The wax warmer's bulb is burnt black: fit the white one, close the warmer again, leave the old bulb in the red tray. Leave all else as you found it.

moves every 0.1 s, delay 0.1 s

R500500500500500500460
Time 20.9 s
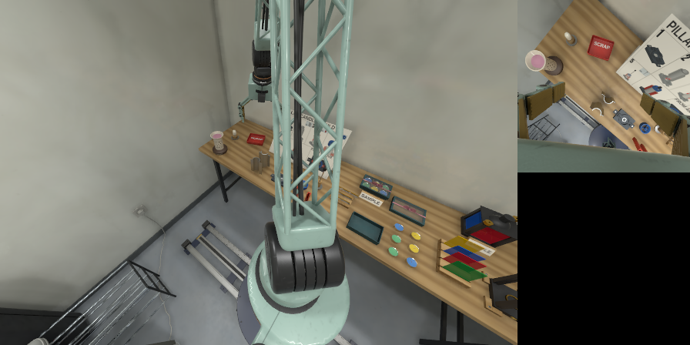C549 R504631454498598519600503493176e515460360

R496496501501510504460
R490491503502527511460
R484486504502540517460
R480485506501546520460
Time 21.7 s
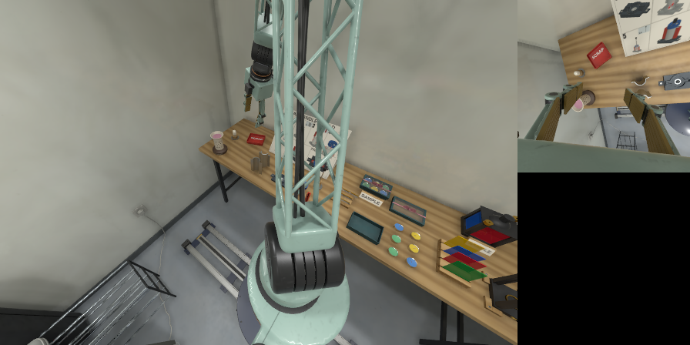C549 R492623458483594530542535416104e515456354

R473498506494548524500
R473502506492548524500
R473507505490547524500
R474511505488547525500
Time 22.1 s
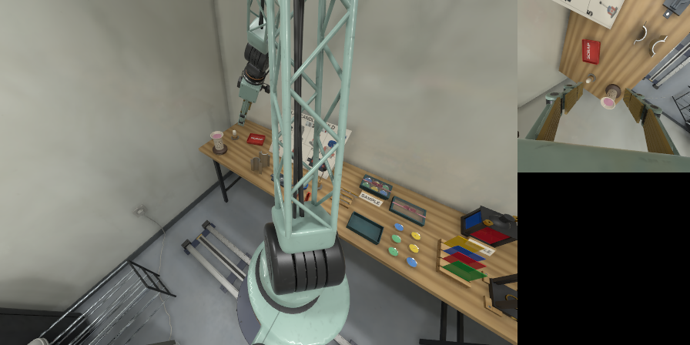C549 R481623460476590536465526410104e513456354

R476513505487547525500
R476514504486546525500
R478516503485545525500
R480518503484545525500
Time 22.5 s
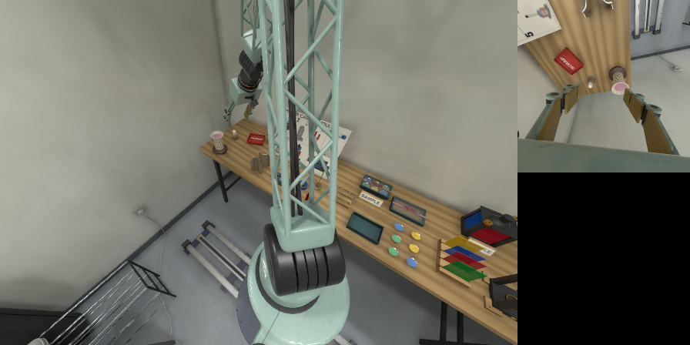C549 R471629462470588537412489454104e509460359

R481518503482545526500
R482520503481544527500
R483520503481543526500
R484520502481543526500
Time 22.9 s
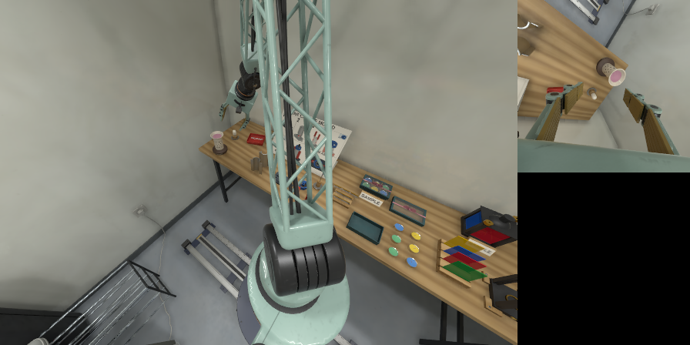C549 R463637463463585537415453524104e507465367

R484520501480542527500
R486521501480542528500
R486522501479542528500
R486523500479542528500
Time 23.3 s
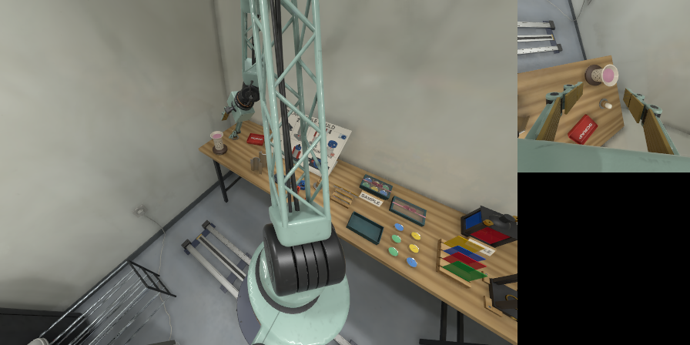C549 R457646463455580538470446578104e505472376

R487523501479541529500
R487523501480541529500
R488522501481539528500
R489522500482537527500
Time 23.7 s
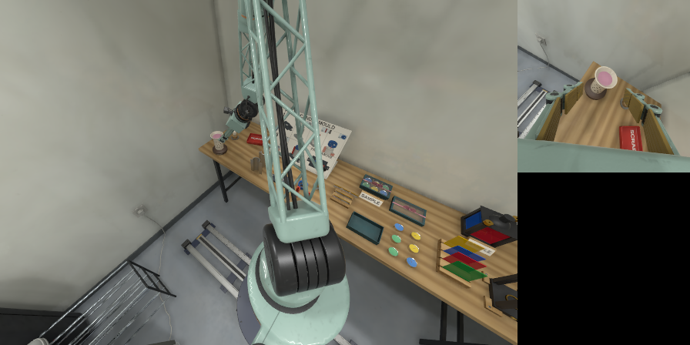C549 R451655464448573545541475588104e503481386

R492516500487526519500
R497508500494512509500
hold
hold
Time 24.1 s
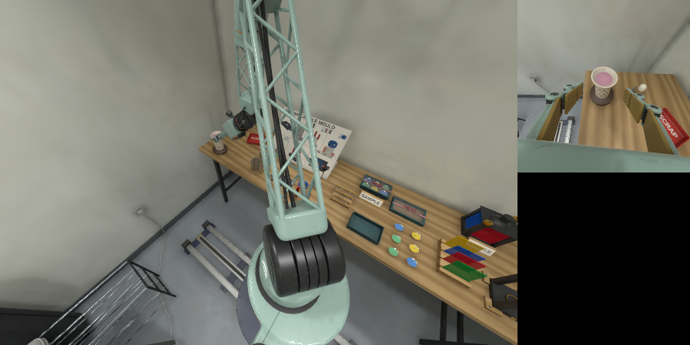C549 R448660464447568551570501572104e499488393

hold
hold
R499502500501499500494
R494510504
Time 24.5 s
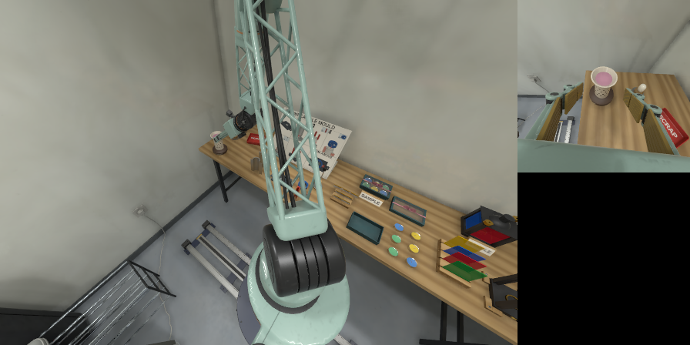C549 R448660464447568550569500572104e499488393

R489520510500500500500
R483530515
R481534516
R481532516
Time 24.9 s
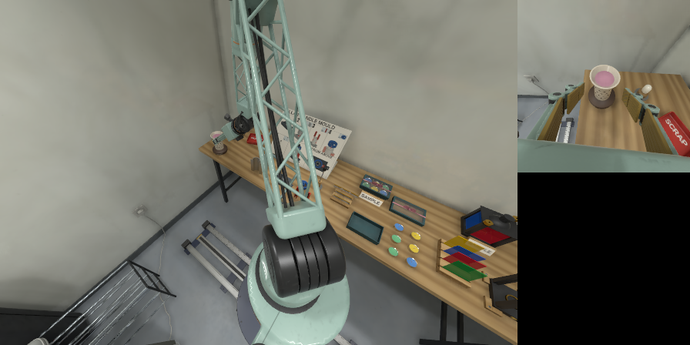C549 R443670468447568550569501572098e495495399

R484525515
R486520513
R487519512
R487517512
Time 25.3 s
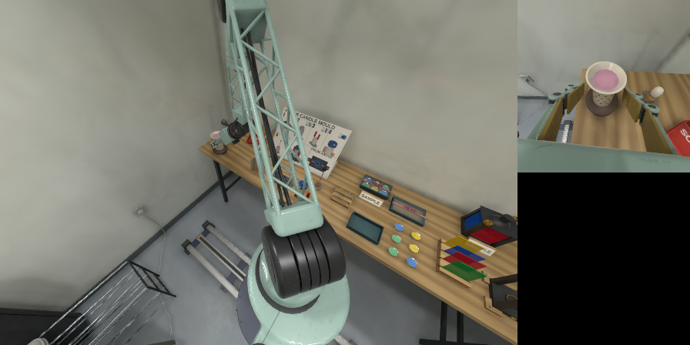C549 R437680474447568550569501573098e489506406

R489515510
R493508507
hold
hold
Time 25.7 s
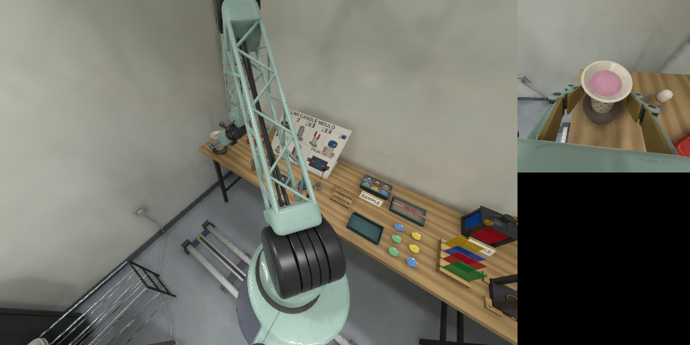C549 R433685478447568550569501572098e485512409

R500499499500500500460
R500500500500500500460
R500500500500500500460
R500500500500500500460
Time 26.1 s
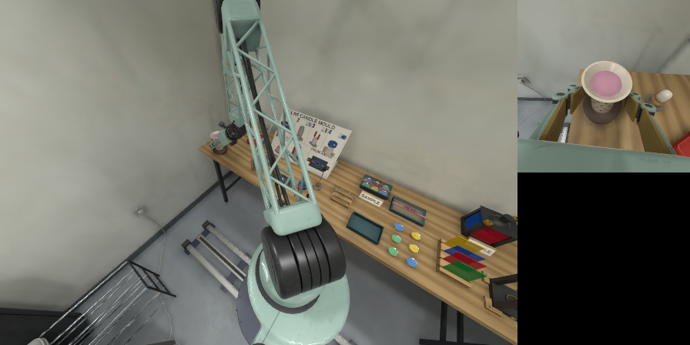C549 R433685478447568550569500572082e485512409

R500500500500500500469
hold
hold
hold
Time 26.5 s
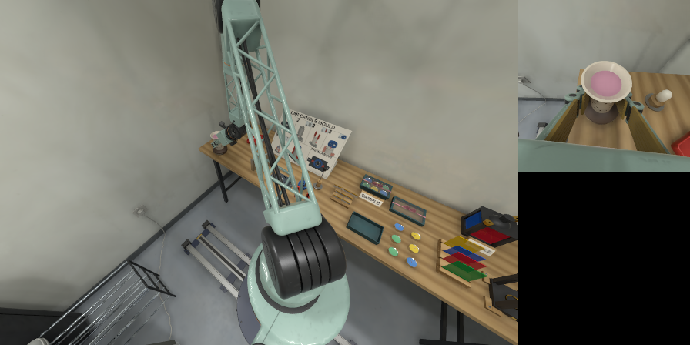C549 R433685478447568550569500572056e485512409

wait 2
R500486500
R500470500
R500456499
R502452500500500499500
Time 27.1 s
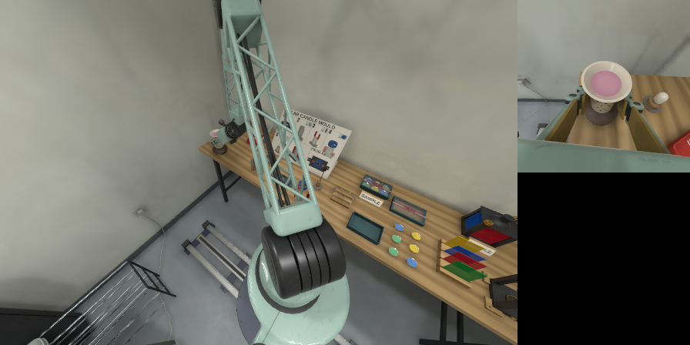C549 R433680478447568551569500572055e486508406

R510454501500501499500
R522460502500502500500
R537478504500505501500
R549495505500507501500
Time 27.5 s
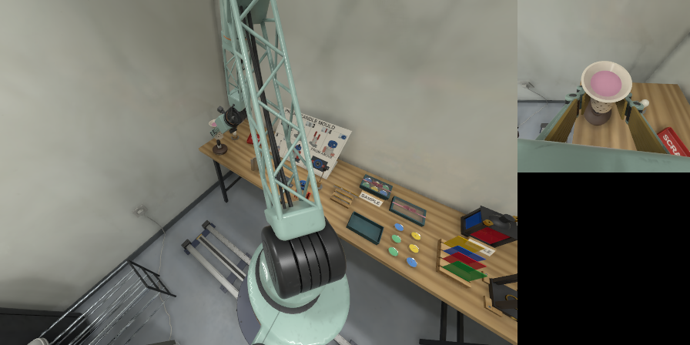C549 R437661478449569551570499571055e491492395

R553510505501508501500
R549520505500507500500
R535535503500505499500
R520545502
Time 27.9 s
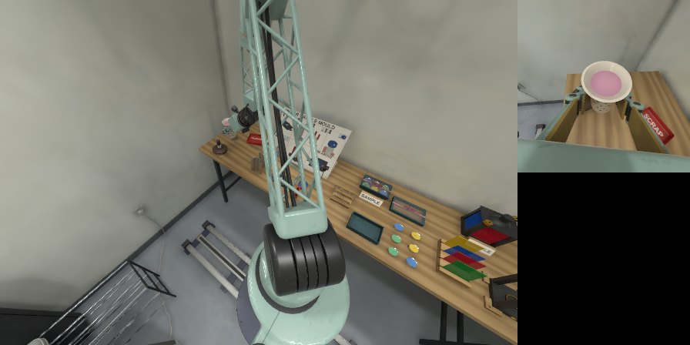C549 R458663480453568556577501564055e503493399

R508545502
R503536501
R500520499
hold
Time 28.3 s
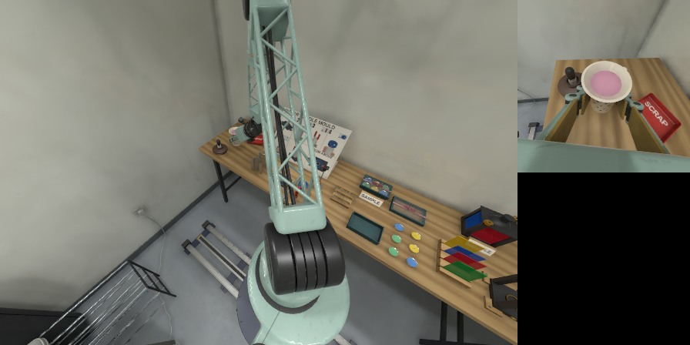C549 R463680481454568557578500563055e505507410

hold
hold
hold
hold
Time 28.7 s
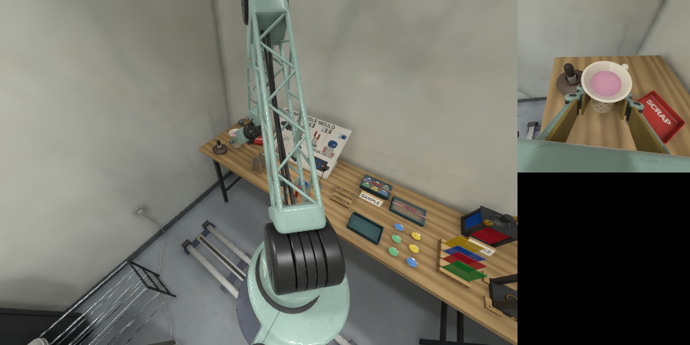C549 R463682481455569557578500562055e504508411

R500509500
R500518500
R500522500
R501519499
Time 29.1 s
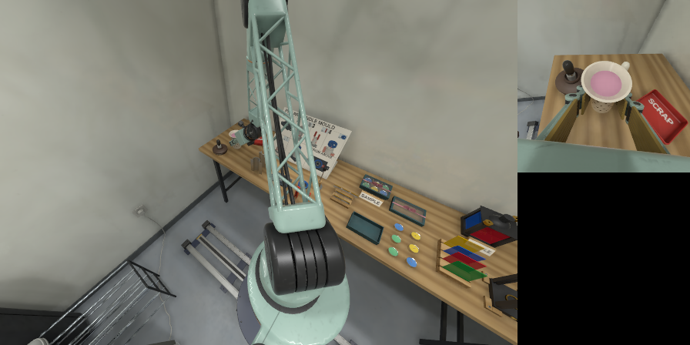C549 R463686481455569557578500562055e504511413

R501513500
R500509500500500500540
R500504500500500500540
R500501500500500500540
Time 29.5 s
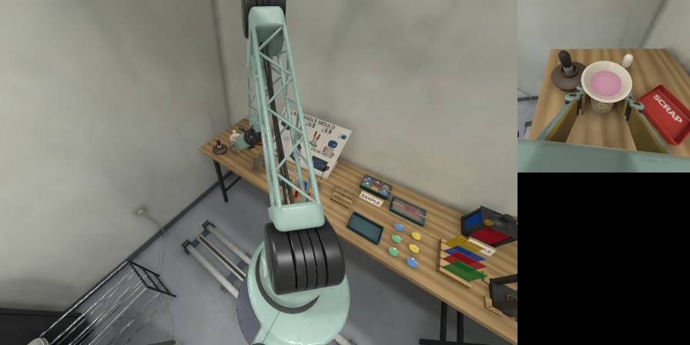C549 R463692481454568557578500562056e504517416

R499501500500500500540
R499499500500500500535
R500500500
hold
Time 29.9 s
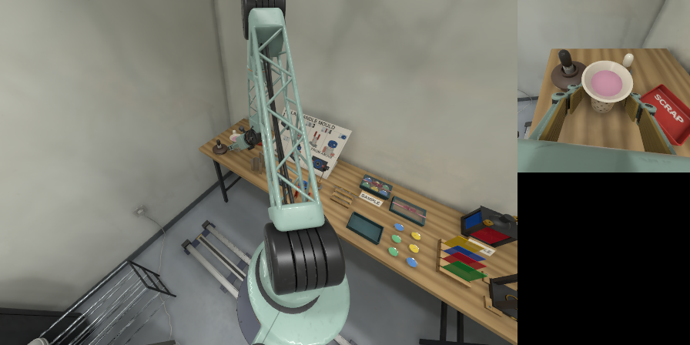C549 R463692481454568557578500562097e504518417

hold
hold
hold
R505486493
R511472486
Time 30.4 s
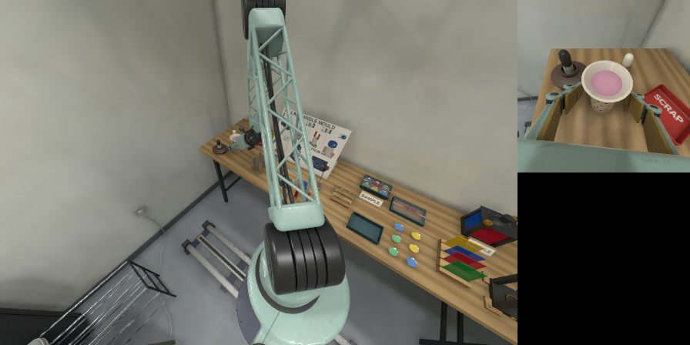C549 R463692481454568557578500562104e504518417

R516459480
R516457479
R511454480498499500500
R504454483496499501460
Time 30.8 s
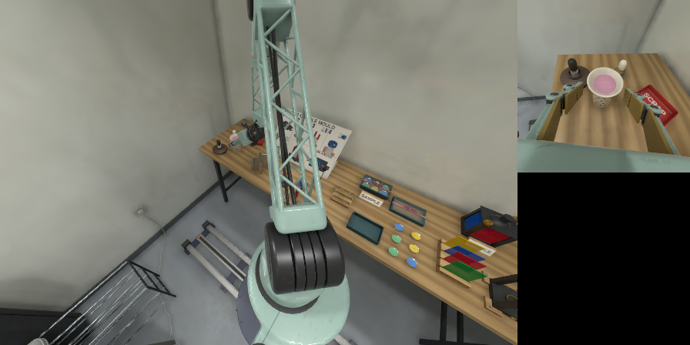C549 R469678473455568558578500562104e509504408

R494467491491498502460
R487479497487496502460
R484489502486495499460
R484491503487496497465
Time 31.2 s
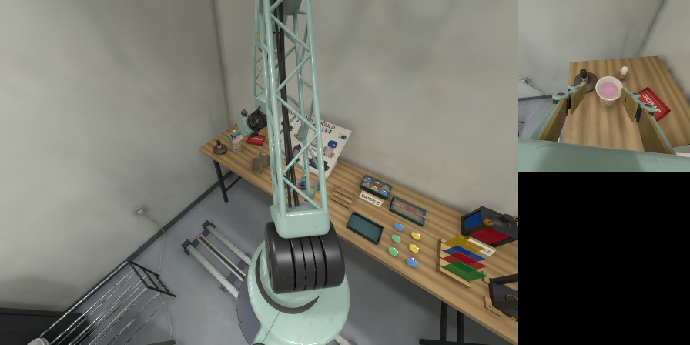C549 R467663469452573549577508563081e511488395

R483493504489497495500
R483494505491498493500
R482494505493498493500
R482495505495499493500
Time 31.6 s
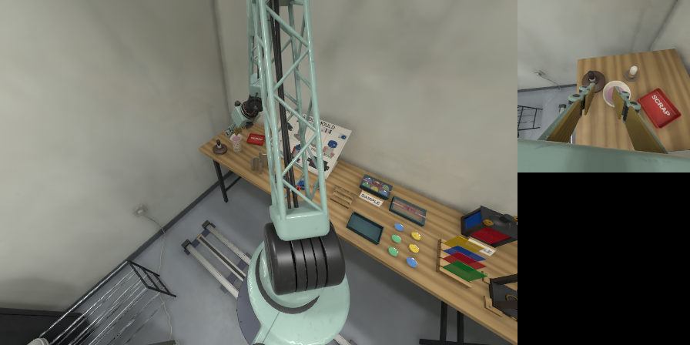C549 R460660470455582534575514565046e506484391

R481497506495500494500
R479499505495500495500
R479501506495500496500
R480503505494500497500
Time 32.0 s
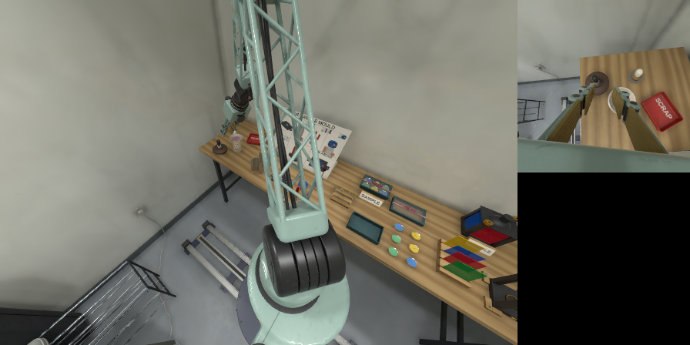C549 R452659472462589527575512565046e498484389

R481505505493500497500
R482507505492500496500
R482508504491501495500
R483509503491501493500
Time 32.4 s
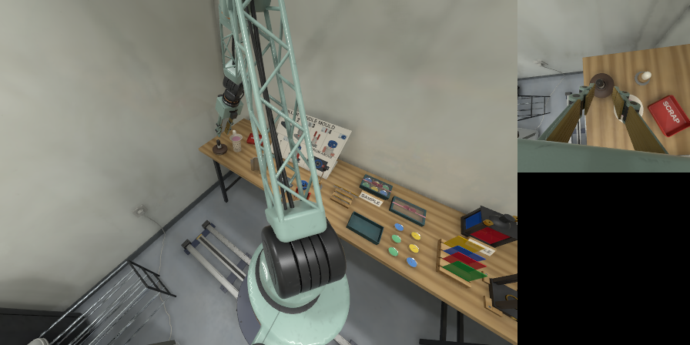C549 R444661475467593518576515564046e491488391

R484510504491500491500
R485512504491501488500
R486513504492501485500
R488512503495502483500
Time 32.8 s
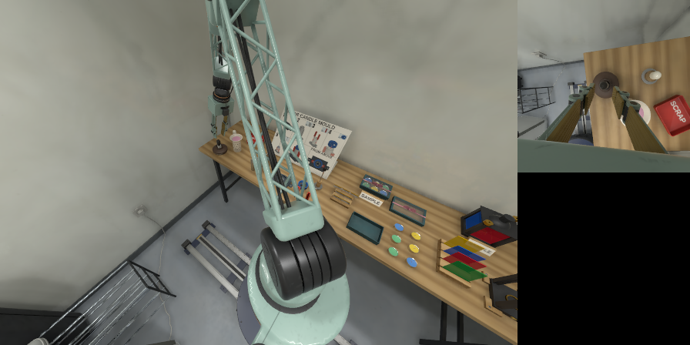C549 R437665476479598505578514561046e482496396

R491509502498502484500
R495505501500501490500
hold
hold
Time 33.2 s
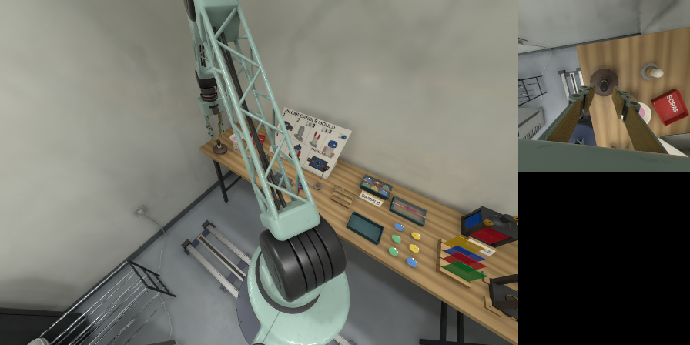C549 R434668477499600499581501559046e470505398

R500500500
hold
hold
R499509501
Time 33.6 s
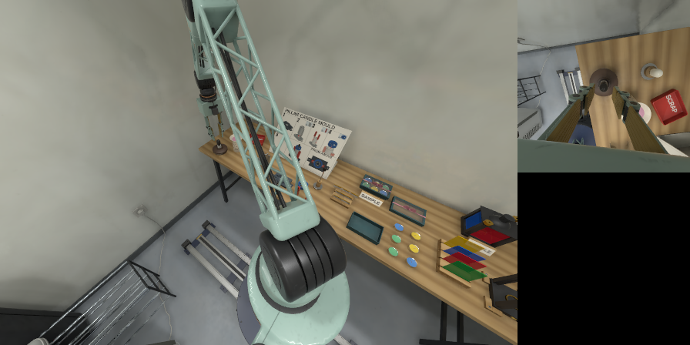C549 R434669477500600500581500559046e470505398

R498518501500500500494
R498526501
R500526500
R500522500
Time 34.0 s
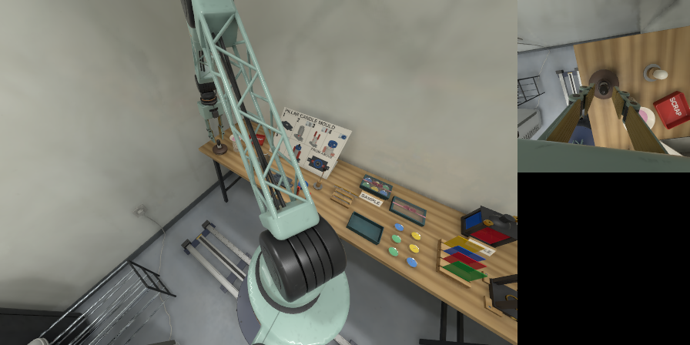C549 R433675478500600499581500559042e468509400

R500516500
R500508500
hold
hold
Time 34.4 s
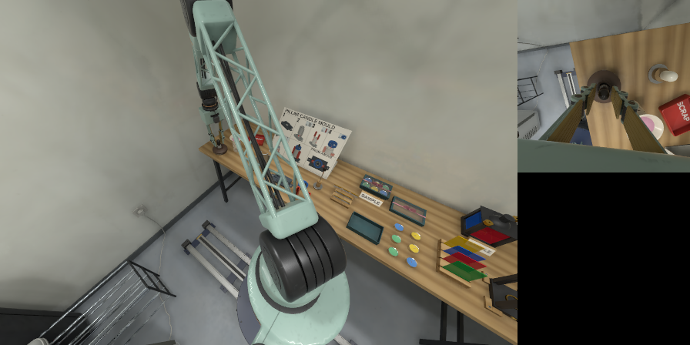C549 R433682478500600499581500559040e467513403

R500499500501500500478
hold
R500500500500500500500
hold
